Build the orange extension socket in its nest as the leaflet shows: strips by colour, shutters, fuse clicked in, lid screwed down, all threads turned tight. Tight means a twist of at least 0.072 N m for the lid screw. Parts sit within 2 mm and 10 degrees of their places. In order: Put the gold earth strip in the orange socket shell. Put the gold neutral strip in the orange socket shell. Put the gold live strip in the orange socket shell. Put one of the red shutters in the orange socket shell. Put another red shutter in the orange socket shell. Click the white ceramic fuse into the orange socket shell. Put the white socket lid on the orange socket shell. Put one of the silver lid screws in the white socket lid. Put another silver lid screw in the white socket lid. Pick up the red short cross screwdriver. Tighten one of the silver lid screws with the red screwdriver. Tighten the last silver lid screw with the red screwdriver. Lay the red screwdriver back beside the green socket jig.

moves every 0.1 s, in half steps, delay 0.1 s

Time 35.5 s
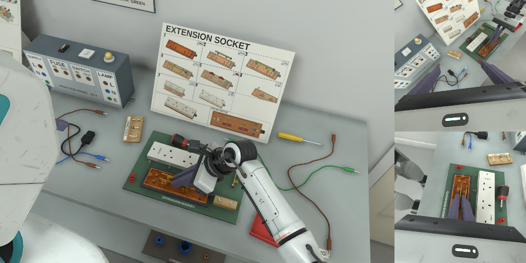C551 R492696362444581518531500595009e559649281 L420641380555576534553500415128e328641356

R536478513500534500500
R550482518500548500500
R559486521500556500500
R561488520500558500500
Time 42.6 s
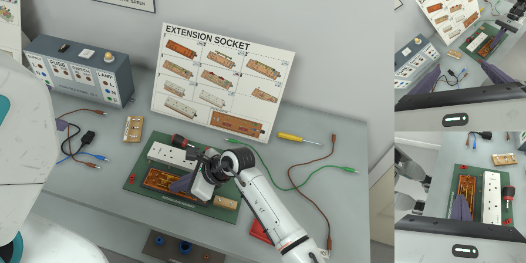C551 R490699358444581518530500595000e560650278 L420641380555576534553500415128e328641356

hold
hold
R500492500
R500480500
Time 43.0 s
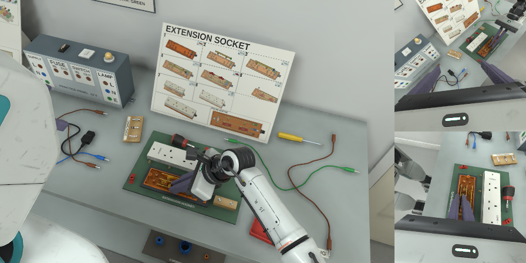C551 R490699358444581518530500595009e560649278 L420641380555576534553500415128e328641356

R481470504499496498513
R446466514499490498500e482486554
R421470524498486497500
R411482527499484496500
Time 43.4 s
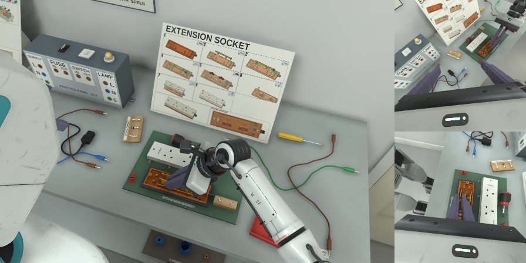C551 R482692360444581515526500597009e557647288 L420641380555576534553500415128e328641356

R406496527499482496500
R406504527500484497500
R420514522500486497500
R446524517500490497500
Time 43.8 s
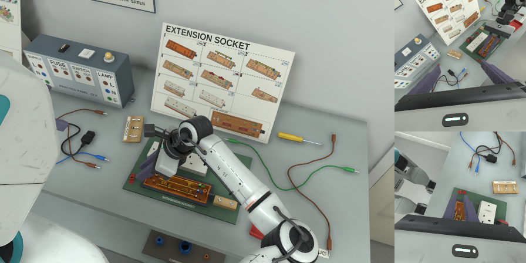C551 R462692366445583507513500599022e545648305 L420641380555576534553500415128e328641356

R471522508
R490510503
R498502501501500502500
hold
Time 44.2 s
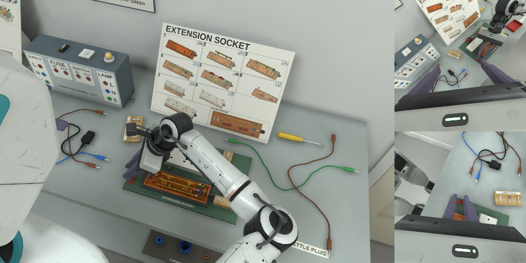C551 R456695368445584505510500600022e542649308 L420641380555576534553500415128e328641356

hold
R500514500500502500500
R500528500
R500530500500502500500
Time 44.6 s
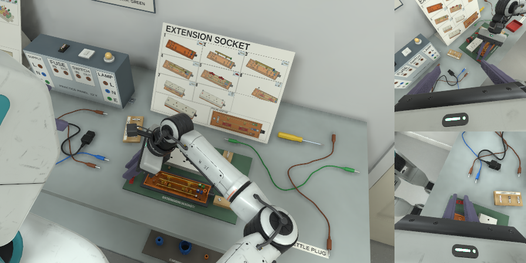C551 R456697368445583505510500599022e542651307 L420641380555576534553500415128e328641356

R501524502
R502512499
hold
R500500500
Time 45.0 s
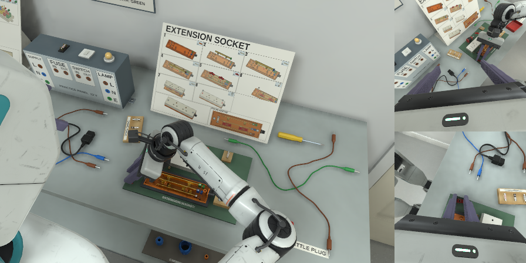C551 R457701368445583506511500599022e542652306 L420641380555576534553500415128e328641356

R498500501500500500478
hold
R500500500
hold
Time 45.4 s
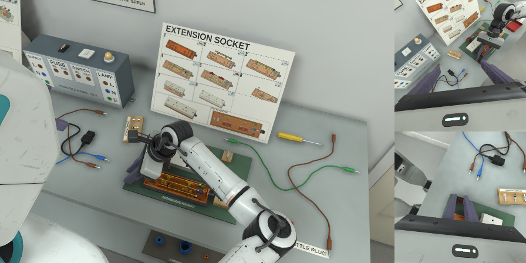C551 R456701368445583506511500599011e542652306 L420641380555576534553500415128e328641356

hold
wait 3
R500488500
R500476500
R500464500
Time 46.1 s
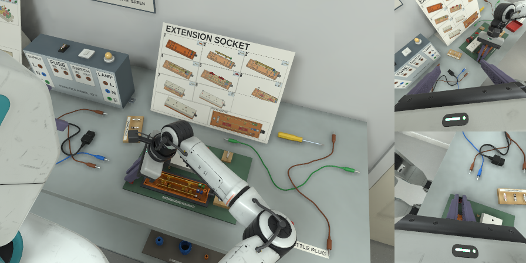C551 R457699368445583506511500599011e542651307 L420641380555576534553500415128e328641356

R502460499500502500500
R509466499500514500500
R516474498500530500500
R526482499500548500500
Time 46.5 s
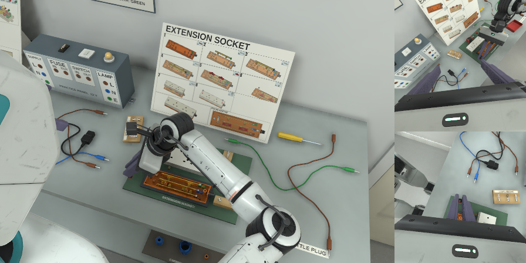C551 R458692368446584510519500598011e545648305 L420641380555576534553500415128e328641356

R534488496500560500500
R535492494500564500500
R535494494498564501500
R537496496498566501500
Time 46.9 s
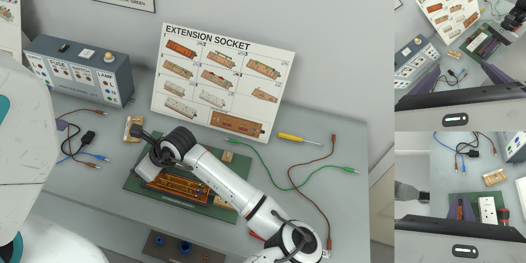C551 R465689367456584533560500580011e552646296 L420641380555576534553500415128e328641356

R537498496500566500500
R537500496500566500500
R537500496500566500500
R535502494499566498500
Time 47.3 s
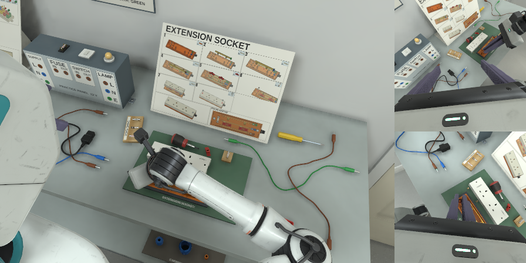C551 R473689366477583550591500542011e553647295 L420641380555576534553500415128e328641356

R537506496499568498500
R537510496500568500500e469508536
R535512494500564500500
R528518495500550500500
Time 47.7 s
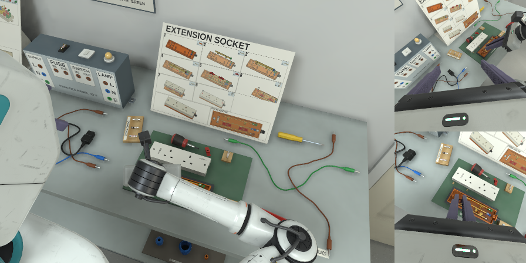C551 R481690365504583555600500492011e547649302 L420641380555576534553500415128e328641356

R519522496500536500500e480506520
R509514499500520500500e492494513
R503504500e496496505
hold
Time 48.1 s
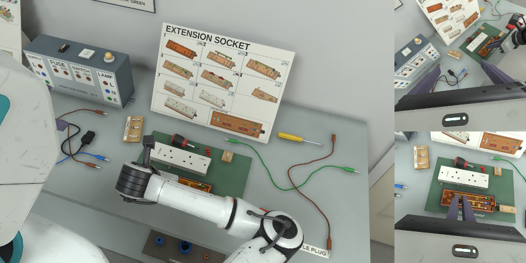C551 R485694364517583553595500470011e544650305 L420641380555576534553500415128e328641356

hold
hold
R500508500
R500516500
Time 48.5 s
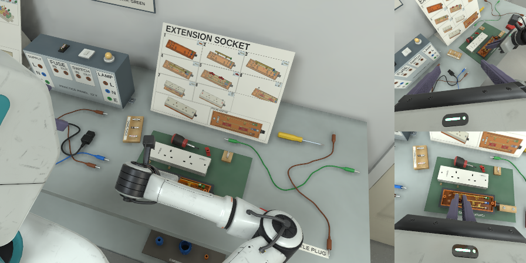C551 R485694364517583553595500470011e544650305 L420641380555576534553500415128e328641356

R500516500
R500512500
R500508500
R500506500
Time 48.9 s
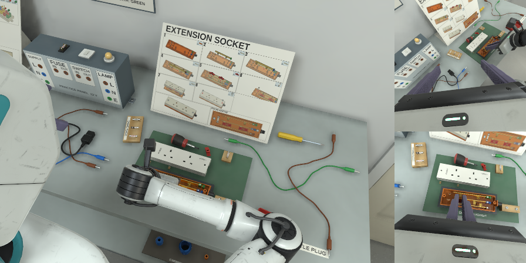C551 R485697364516583553595500470011e544651304 L420641380555576534553500415128e328641356

hold
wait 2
R500500500500500500510
R500500500500500500508
hold
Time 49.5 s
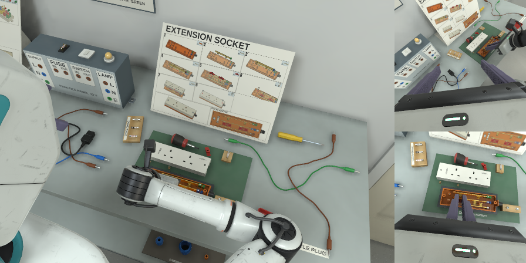C551 R485697364517583553595500470013e544652304 L420641380555576534553500415128e328641356

hold
R500492500
R500480500
R512470514500494500503
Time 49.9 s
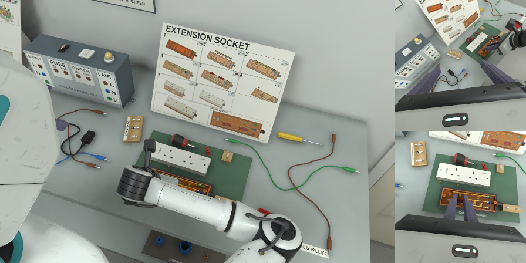C551 R485696364516583553595500470019e544651304 L420641380555576534553500415128e328641356

R538470539502482499500
R558476557502472499500
R564484565504468499500
R563492568506466501500
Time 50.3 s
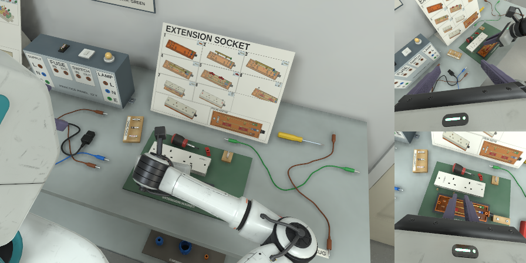C551 R494690373509583555599500485022e553645296 L420641380555576534553500415128e328641356

R565500567506466501500
R564506565506466501500
R562512564504468499500
R554518555504472499500
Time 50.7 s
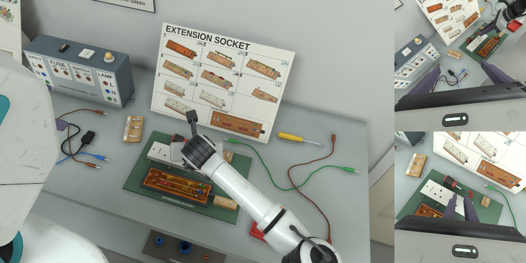C551 R508691388494581559599500510022e557644289 L420641380555576534553500415128e328641356

R537524538503480500500
R520522520503490500500
R506512508e500500500
Re501494502
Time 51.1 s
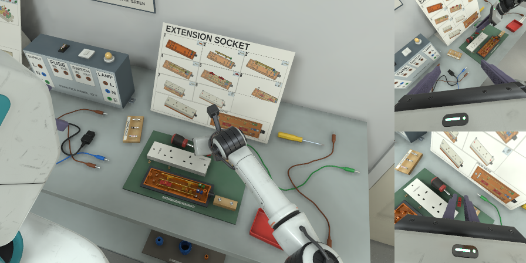C551 R515695395486580559597500523022e557645288 L420641380555576534553500415128e328641356

R500498500500500500500
hold
hold
R500518500
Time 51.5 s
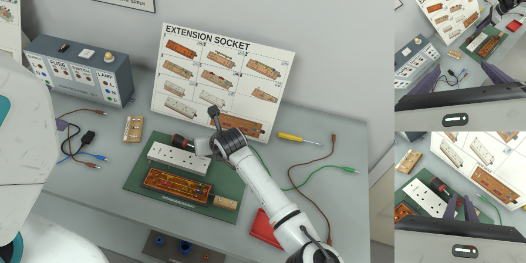C551 R515695395486580559597500523022e558644288 L420641380555576534553500415128e328641356

R499532498
R499532498
R498520501
R500512500
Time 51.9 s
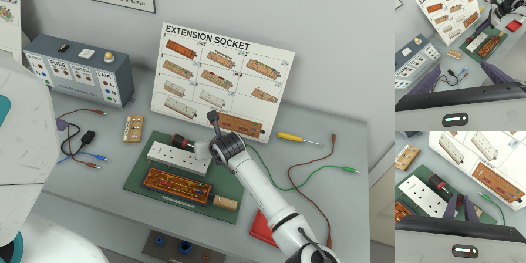C551 R515701395486580559597500523022e557647288 L420641380555576534553500415128e328641356

hold
hold
R500498500500500500478
hold
hold
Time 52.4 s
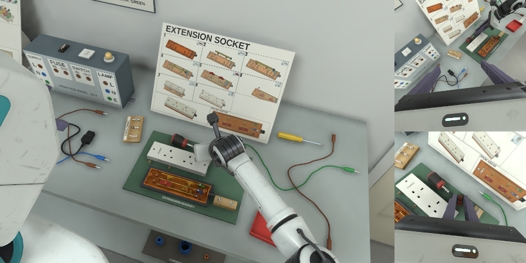C551 R515701395486580559597500523022e557647288 L420641380555576534553500415128e328641356

hold
hold
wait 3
R500490500
R500476500
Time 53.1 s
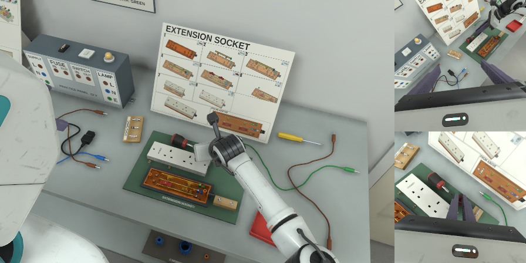C551 R515701395486580559597500523011e557646288 L420641380555576534553500415128e328641356

R500464500
R497460495500496500500
R485460469500474500500
R474466440500452500500
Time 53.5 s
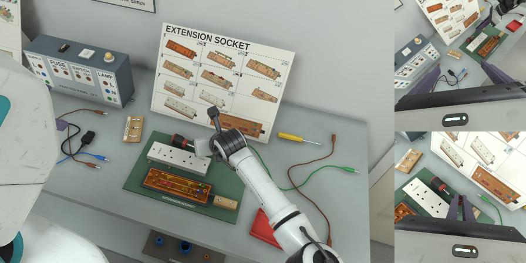C551 R514693394484580558596500527011e559643286 L420641380555576534553500415128e328641356

R467478426498440501500
R463490421498438501500
R463496421498438501500
R463502421498436501500
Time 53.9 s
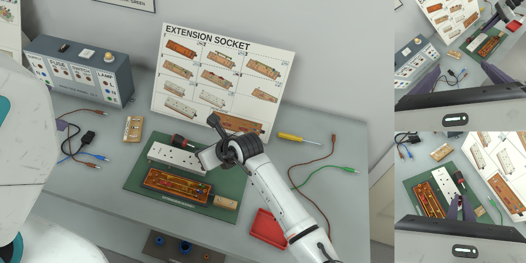C551 R507689378461580546576499565011e563642277 L420641380555576534553500415128e328641356

R464506422498436501500
R465514424498440501500
R471522439498452501500
R481526460498468501500
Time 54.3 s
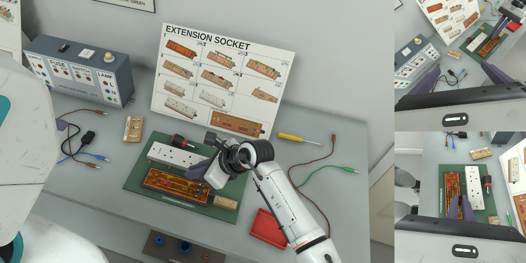C551 R500691361445580525540499591011e563644275 L420641380555576534553500415128e328641356

R490518480500484500500
R498506494500494500500
hold
R500500500
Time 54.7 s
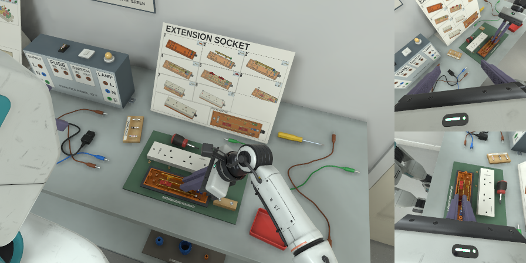C551 R498694357442580518530500595011e563645275 L420641380555576534553500415128e328641356

hold
hold
R500508500
R498514501
R498514501
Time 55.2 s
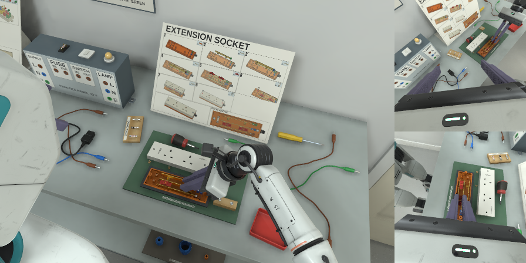C551 R498695358442580518530500595011e562645275 L420641380555576534553500415128e328641356

R500512500
R500510500
R500508500
hold
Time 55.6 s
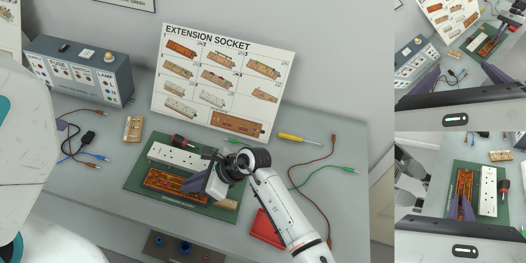C551 R498697358442580518530500595011e562646275 L420641380555576534553500415128e328641356

hold
hold
R500500500500500500510
R500500500500500500508
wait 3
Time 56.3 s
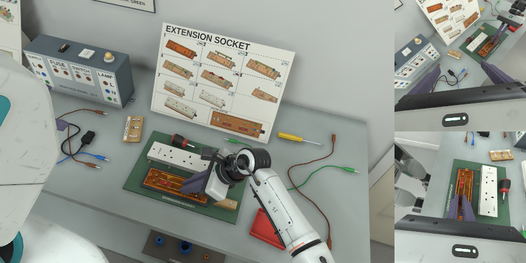C551 R498698358442580518530500595019e562646275 L420641380555576534553500415128e328641356

hold
R500492500
R500480500
R515470514500500500516
R538466539e496482525
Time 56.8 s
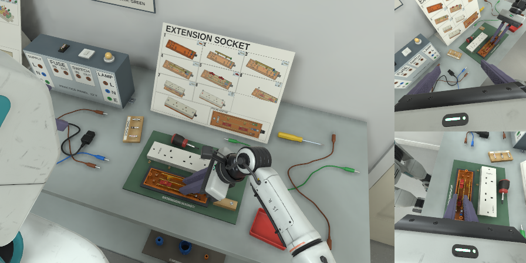C551 R498695358442580518530500595019e562645276 L420641380555576534553500415128e328641356

R555470559500502500500
R562480566
R566488568
R566494568
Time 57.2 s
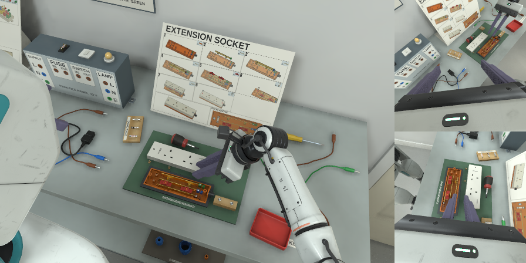C551 R510689371442580518531500595035e559642286 L420641380555576534553500415128e328641356

R566500568
R567506570
R557514560
R540524543500502497500
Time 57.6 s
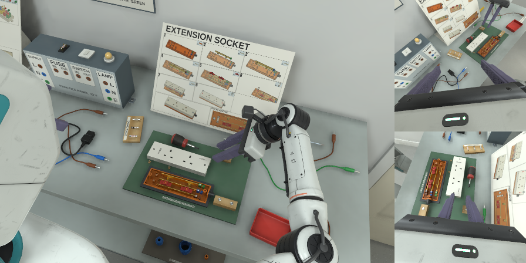C551 R525689386442579518531501595035e550640301 L420641380555576534553500415128e328641356

R523522525
hold
hold
hold
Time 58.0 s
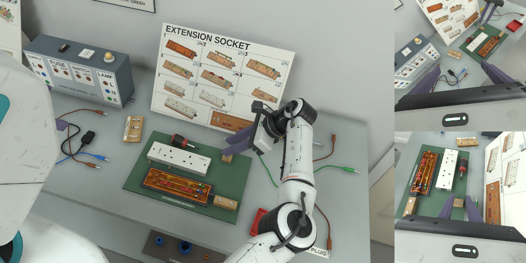C551 R529692390442580519531500595035e547640305 L420641380555576534553500415128e328641356

hold
R502518499
R502532499500498500500
R500532500
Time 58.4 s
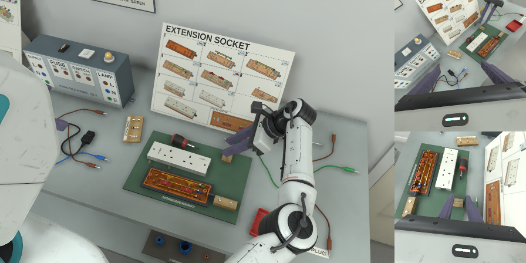C551 R529695390443580519531500595035e547641305 L420641380555576534553500415128e328641356

R500522503
R500512500
R500504500
hold
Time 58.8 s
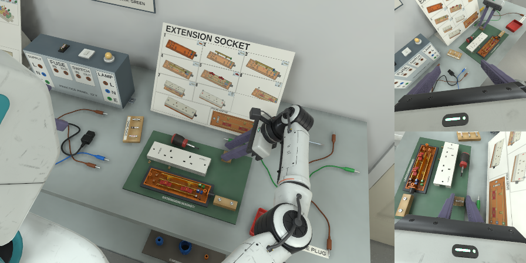C551 R529699390443580518530500595035e546642306 L420641380555576534553500415128e328641356

R500500500500500500464
hold
hold
hold
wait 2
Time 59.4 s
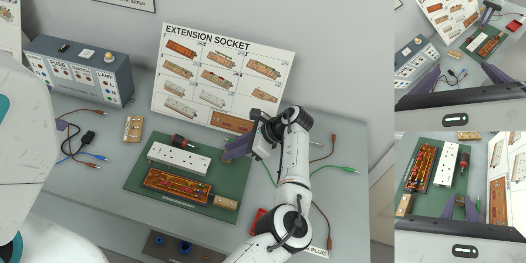C551 R529699390442580518530500595024e546642306 L420641380555576534553500415128e328641356

hold
hold
R500488500
R500474500
R500464500
